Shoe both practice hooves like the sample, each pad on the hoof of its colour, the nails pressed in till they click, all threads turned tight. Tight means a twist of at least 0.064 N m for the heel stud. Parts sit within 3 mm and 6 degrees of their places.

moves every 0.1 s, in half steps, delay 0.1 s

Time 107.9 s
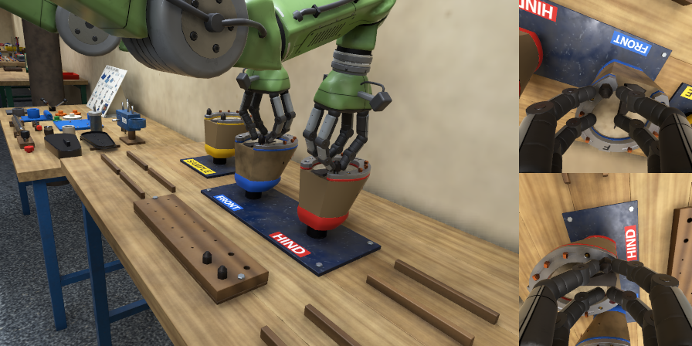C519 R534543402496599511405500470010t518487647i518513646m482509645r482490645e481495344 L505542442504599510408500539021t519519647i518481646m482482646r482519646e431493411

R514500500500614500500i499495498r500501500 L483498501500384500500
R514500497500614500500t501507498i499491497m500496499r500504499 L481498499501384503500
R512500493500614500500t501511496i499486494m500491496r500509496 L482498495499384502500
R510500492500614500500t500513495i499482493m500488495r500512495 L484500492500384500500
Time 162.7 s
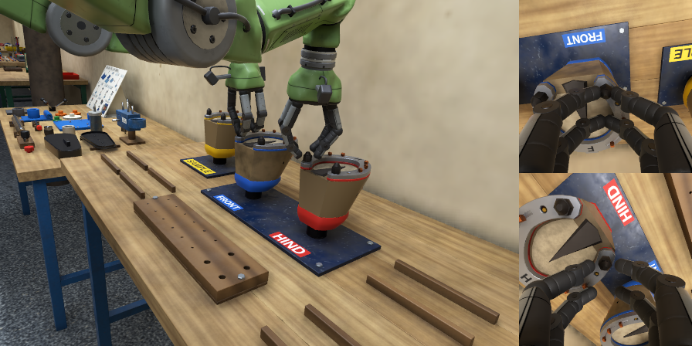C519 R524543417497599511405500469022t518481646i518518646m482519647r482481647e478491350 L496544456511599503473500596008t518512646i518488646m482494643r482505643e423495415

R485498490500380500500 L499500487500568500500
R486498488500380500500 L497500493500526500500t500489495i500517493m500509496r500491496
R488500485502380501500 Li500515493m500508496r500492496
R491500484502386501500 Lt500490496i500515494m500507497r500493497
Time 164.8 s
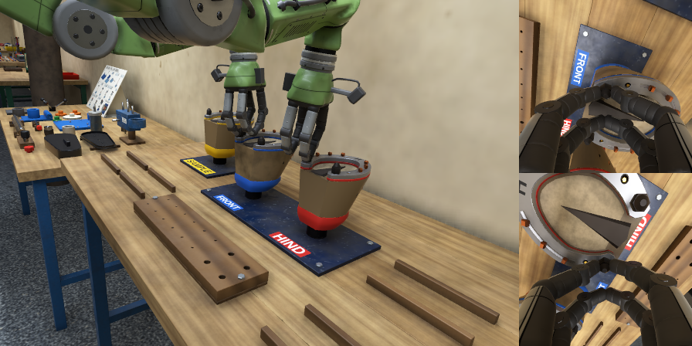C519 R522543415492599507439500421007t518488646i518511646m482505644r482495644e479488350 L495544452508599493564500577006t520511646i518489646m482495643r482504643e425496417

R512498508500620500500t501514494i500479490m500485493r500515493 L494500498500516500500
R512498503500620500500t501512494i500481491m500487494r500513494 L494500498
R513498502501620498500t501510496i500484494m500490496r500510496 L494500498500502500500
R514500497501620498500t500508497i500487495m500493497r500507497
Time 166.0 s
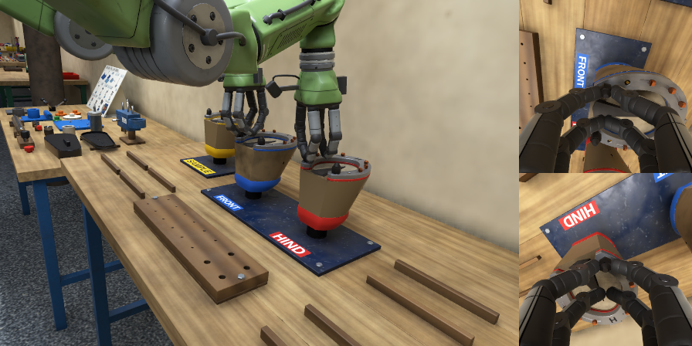C519 R529543413511599502480500598010t518487646i518513646m482508645r482492645e477496351 L495544451508599492570500572006t520511646i518489646m482495643r482504643e425497417

Rt500510496i500485494m500489495r500510495 Li502545465
Rt500516493i500477489m500482491r500518491 Lt498474485i502536476m500528480r500472480
Rt500525486i500463477m500471481r500529481 Lt499491496i501514494m500509495r500490495
R499498497500504500500t501532478i500455465m500463470r500537470 Lt500501500i500500501m500498501r500501501
R499498494500522500500i500455465 Lt500501500i500499500m500498501r500502501
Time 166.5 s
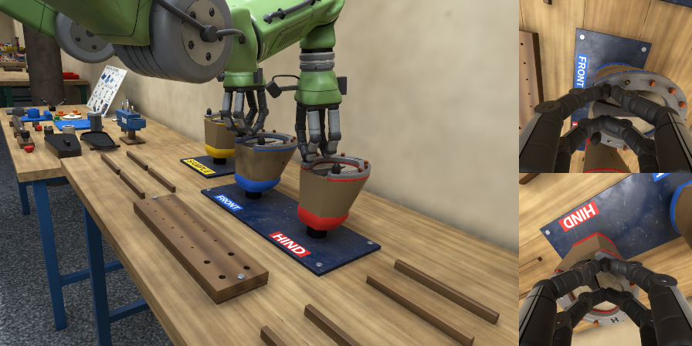C519 R529544413511599502480500598007t518489646i518512646m482504643r482496643e477496351 L495544451508599492570500572008t520512646i518489646m482496643r482504643e425497417

R500498493500544500500t500532479i500454465m500462470r500537470 L496500499t500501500i500498500m500498500r500502500
R498498492500558500500 Lt500501499i500498499m500498499r500502499
R497498491500560500500 L498498499t499505500i500494500m500493500r500507500
R498498492500556500500 L499496497500500500500t499513500i500486500m500485502r500515502
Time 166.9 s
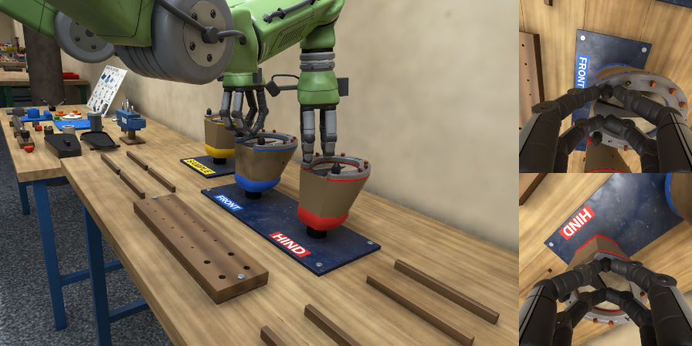C519 R529544412511599499513500599006t518490645i518512646m482504644r482496643e478497351 L494544451508599492570500572013t520515646i518486646m482492643r482507644e425497417

R498498492500550500500 L501492498500498500500t498520500i500482501m500480503r500521503
R497498493500544500500 L501480498502480501500t499519500i500481500m500477502r500523502
R497498493500538500500 L499468497503458502500t499511500i500486500m500482501r500518501
R497498493500526500500 L483456482504432505500i500492500
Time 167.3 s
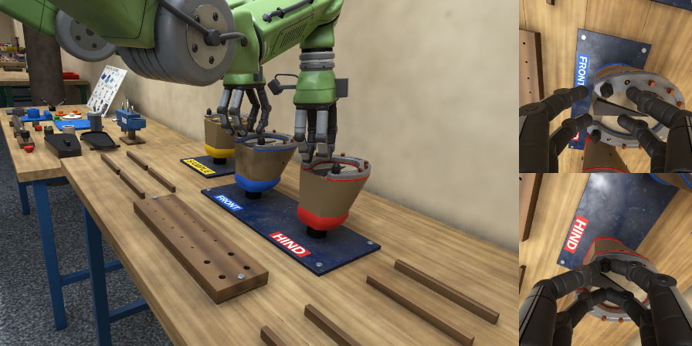C519 R529544411510599495546500589006t517490645i518512646m482505644r482496643e478497352 L495541451508599493563500578052t519536646i518467646m482470646r482530646e425495416

R499498494500516500500 L467450463503412507500
L452460449503402507500
L444478443500400507500
L442494447499402509500r500501500
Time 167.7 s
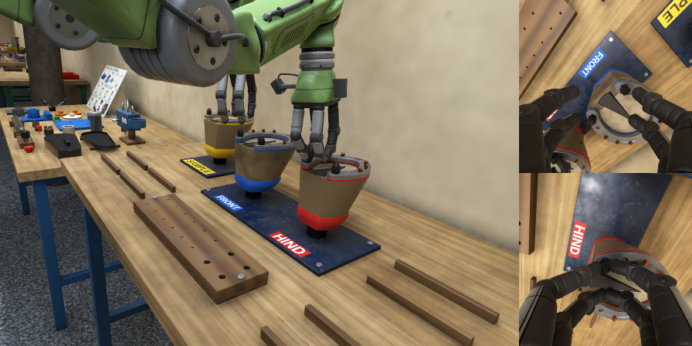C519 R528544410509599494555500584006t516490645i518512646m482505644r482496643e478497352 L487533444506600500504499600059t518538646i518462646m482463646r482537646e416491409

L445502453496406509500
L457506467496424507500
L471506478497448505500
Rt503532479i499454464m500461468 L485504487498474503500
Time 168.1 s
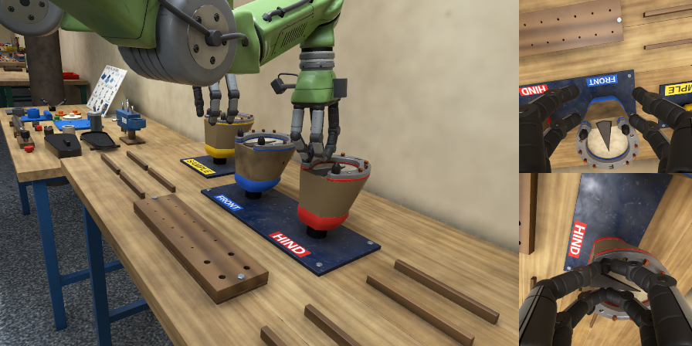C519 R528544410509599494555500584006t516490645i518512646m482505644r482496643e478497352 L477533436501600501446500584059t518538646i518462646m482463646r482537646e408487404

Ri499454464
Ri498454464
R499498497i498454464
Ri498454464 L499498497
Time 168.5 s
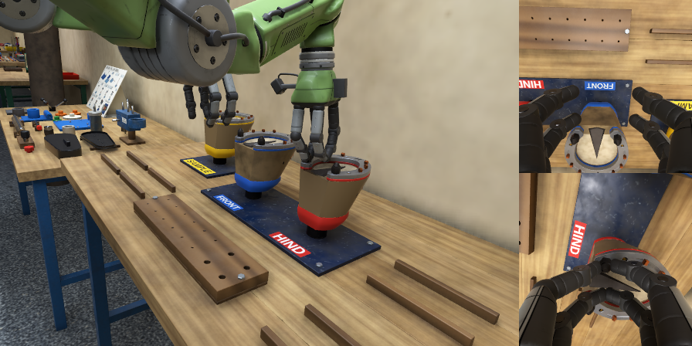C519 R528544410509599494555500584006t517490645i518512646m482505644r482496643e478497352 L476534435500600500440500580059t518538646i518462646m482463646r482538646e407487404

Ri498454464
Ri498454464
Ri498454464 L501498496
Ri498454464
Ri498454464
Ri498454464
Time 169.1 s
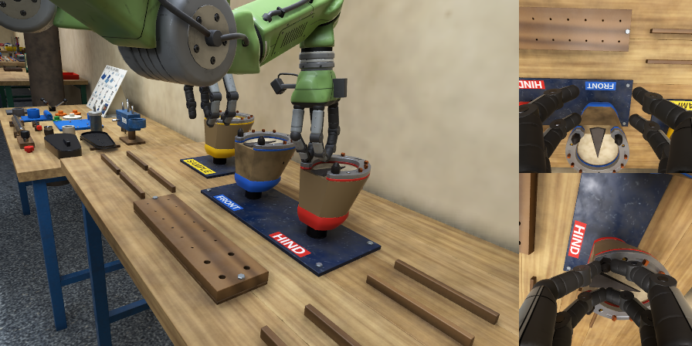C519 R529544410509599494555500584008t517488646i518512646m482505644r482495644e478497352 L476533435500600500440500580059t518538646i518462646m482463646r482538646e407487404

Ri498454464
Rt501517491i498473486m500478487r500522487
Rt501500500i500499500m500499500r500501500
Rt500499500i500501500m500501500r500499500
Rt500499500i500501500m500501500
R499498497t500499499i500501499m500501499r500499499
Rt500498499i500502499m500501499r500499499
R498496499t501491500i500508500m500511501r500489501
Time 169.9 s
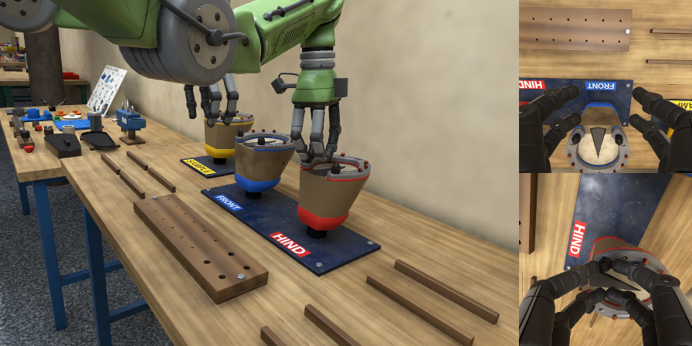C519 R529543410509599494555500583013t517486645i518515646m482508644r482493644e479497353 L476533435500600500440500580059t518538646i518462646m482463646r482538646e407487404

Rt501485501i500514500m500518502r500482502
R497488498500494500500t501482501i500517500m500523502r500477502
R498476496500482500500t501483501i500517500m500522501r500478502
R493462488501464503500t500490500
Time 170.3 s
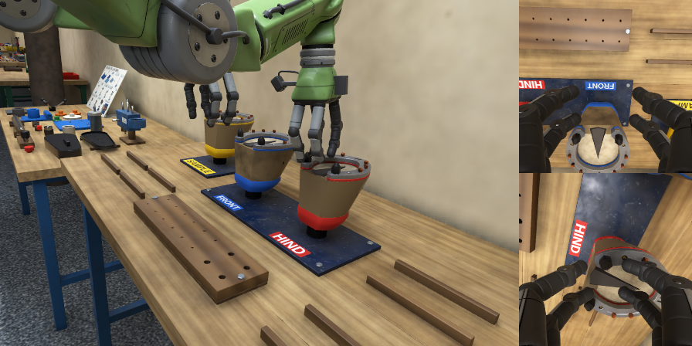C519 R529541410510599495550500586049t518467646i518532646m482530646r482471646e478496352 L476533435500600500440500580059t518538646i518462646m482463646r482538646e407487404

R485456473501446506500t500495500
R475460459503434507500r500496500
R469470450503428507500
R464482447500428507500
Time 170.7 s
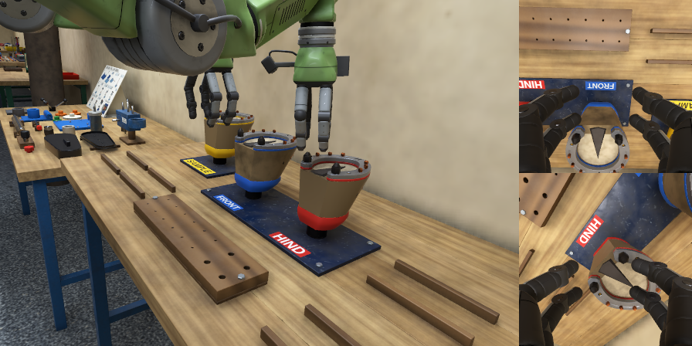C519 R524533403507600500507499600060t518462646i518538646m482537646r482462647e474494345 L476533435500600500440500580059t518538646i518462646m482463646r482538646e407487404

R462492446497428508500
R461500447497428508500
R459504446496428507500
R463506451497440505500
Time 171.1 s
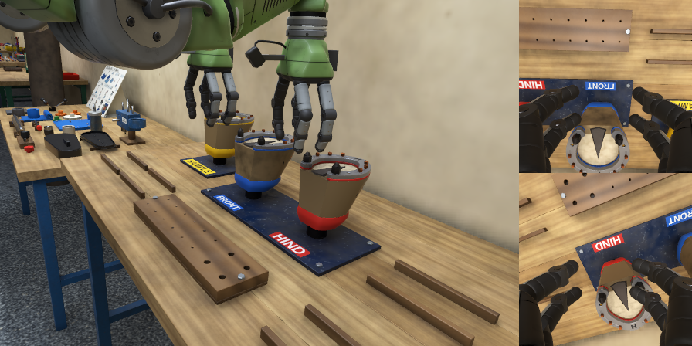C519 R516532392502600501456500590060t518462646i518538646m482537646r482462647e467492334 L476533435500600500440500580059t518538646i518462646m482463646r482538646e408487404

R473506465498460503500
R485504480499480502500
R493502493499492502500
hold
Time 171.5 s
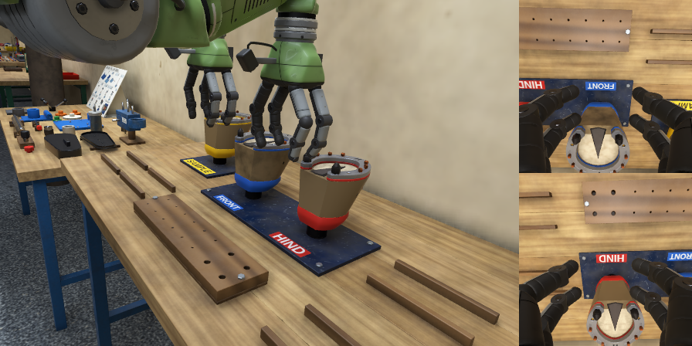C519 R512533387500600501440500580060t518462646i518538646m482537646r482462647e464491330 L476533435500600500440500580059t518538646i518462646m482463646r482538646e408487404

hold
R498498499
hold
hold
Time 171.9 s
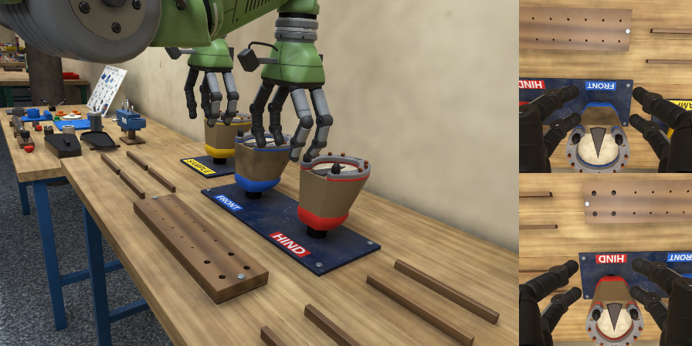C519 R512533387500600500440500580060t518462646i518538646m482537646r482462647e464491330 L476533435500600500440500580059t518538646i518462646m482463646r482538646e408487404

hold
hold
hold
hold
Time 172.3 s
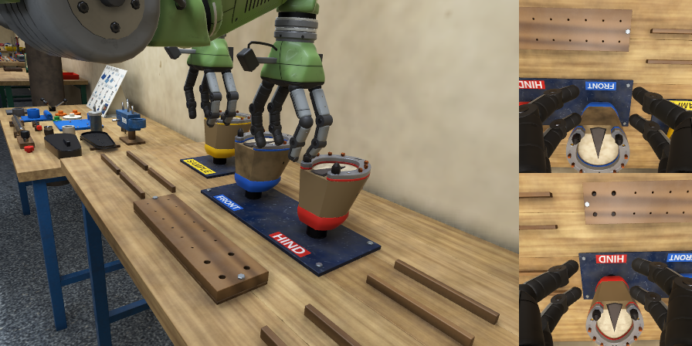C519 R512533387500600500440500580060t518462646i518538646m482537646r482462647e464491330 L476533435500600500440500580059t518538646i518462646m482463646r482538646e408487404

hold
hold
hold
hold
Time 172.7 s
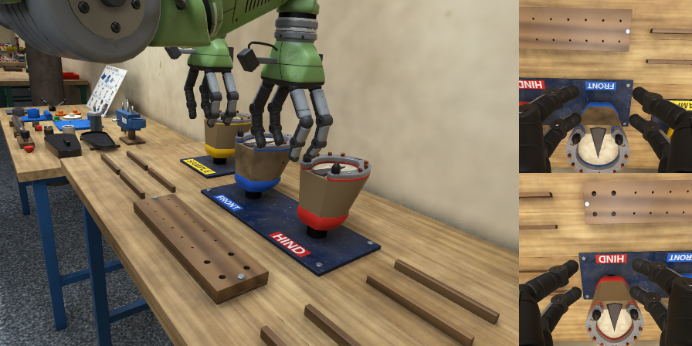C519 R512533387500600500440500580060t518462646i518538646m482537646r482462647e464491330 L476533435500600500440500580059t518538646i518462646m482463646r482538646e408487404

done
